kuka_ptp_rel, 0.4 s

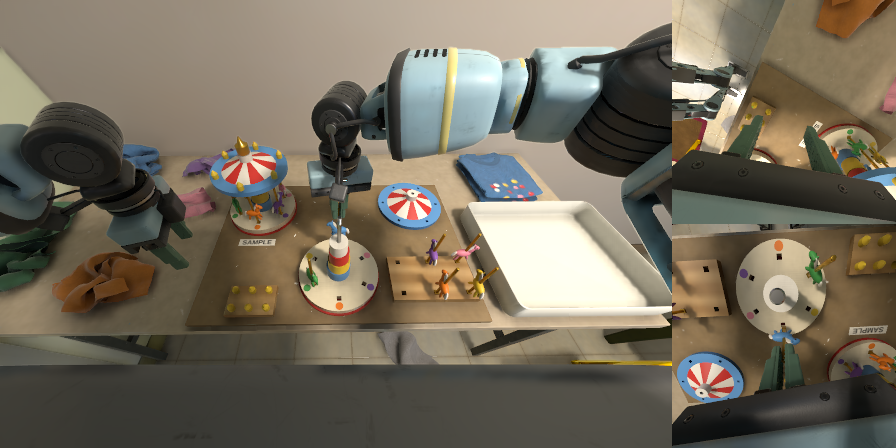R joints 130 10 -108 87 -72 76 60, 499 -5 171, -1 1 -100, -19 98 2, 5. L joints 115 64 -86 126 94 -94 -12, 399 283 185, -1 -1 -100, 96 29 -1, 58. Torso joints 430. Base. Head 0 51. Camera 177 0 534, 62 0 -78, 0 -100 0

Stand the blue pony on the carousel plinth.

R: PTP_REL {A1 -0.34, A2 -0.32, A3 -0.88, A4 1.17, A5 -1.32, A6 -0.60, A7 0.94}
R: GRIP(0.0)
